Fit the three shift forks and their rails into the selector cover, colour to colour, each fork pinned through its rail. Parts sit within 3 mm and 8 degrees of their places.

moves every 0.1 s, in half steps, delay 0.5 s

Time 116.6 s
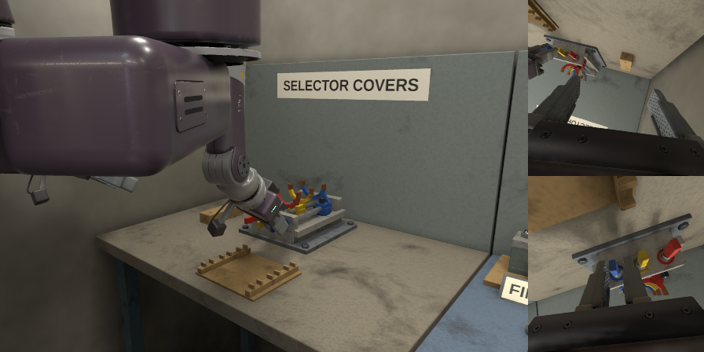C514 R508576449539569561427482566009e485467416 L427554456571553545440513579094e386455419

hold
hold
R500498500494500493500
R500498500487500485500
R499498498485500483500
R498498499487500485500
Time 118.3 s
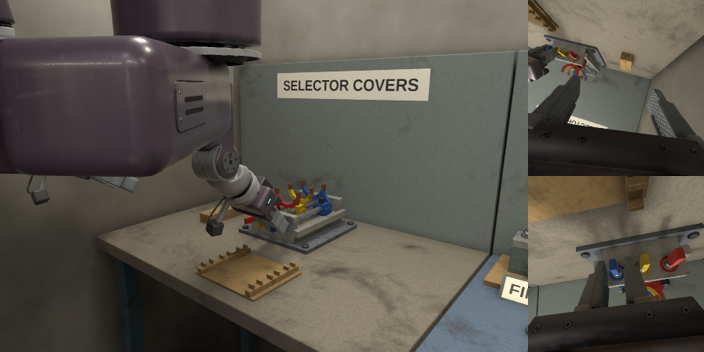C514 R509576450548570553426499568024e480466417 L427554456571553545440513579094e386455419

R483454478
R477440469
R471432462
R468432461500502500536
R471440464
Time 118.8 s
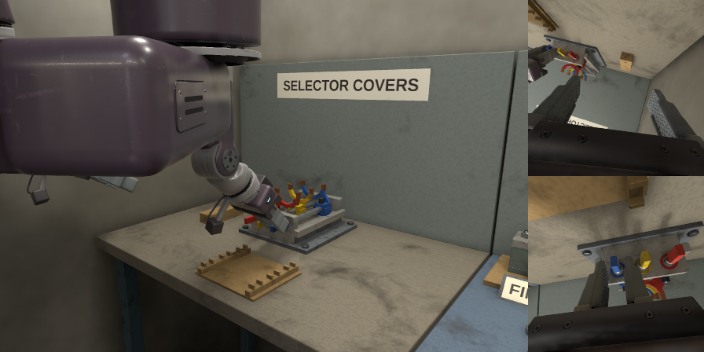C514 R508574449548570553426499568024e480465417 L427554456571553545440513579094e386455419

R477452471
R484464480
R490476486
R496486493
R499494496
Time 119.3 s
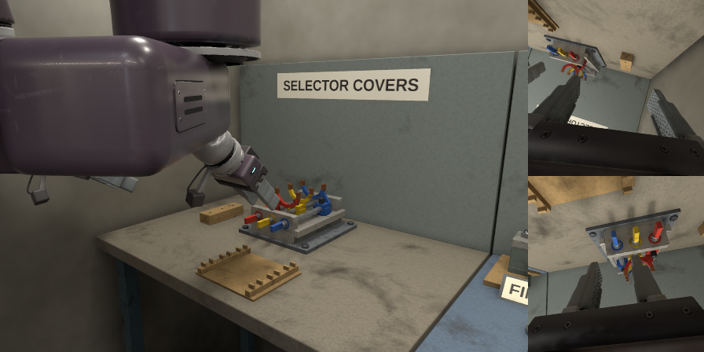C514 R501558440548570553427499568057e472450413 L427554456571553545440513579094e386455419

hold
hold
hold
hold
hold
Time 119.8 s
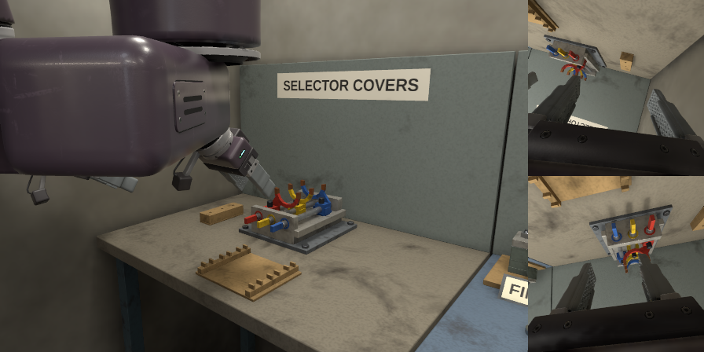C514 R497551436548570553427499568060e468442408 L427554456571553545440513579094e386455419

hold
hold
hold
hold
hold
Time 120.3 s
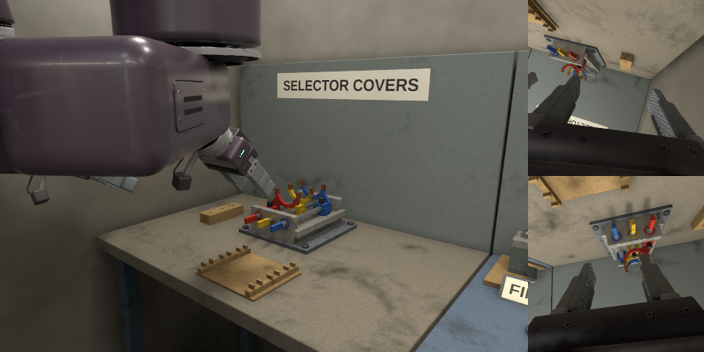C514 R497551436548570552427499568060e468441408 L427554456571553545440513579094e386455419

hold
hold
hold
hold
hold
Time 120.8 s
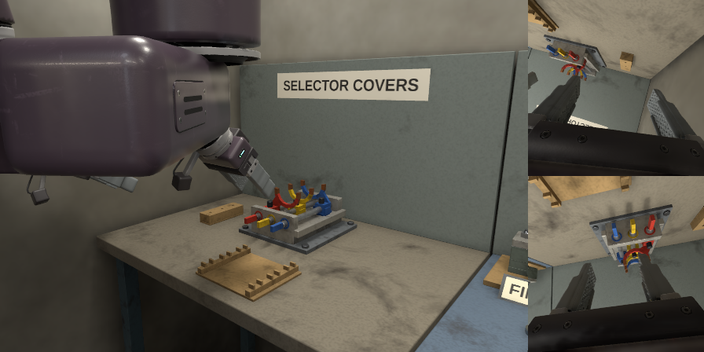C514 R497551436548570552427499568060e468441408 L427554456571553545440513579094e386455419

done
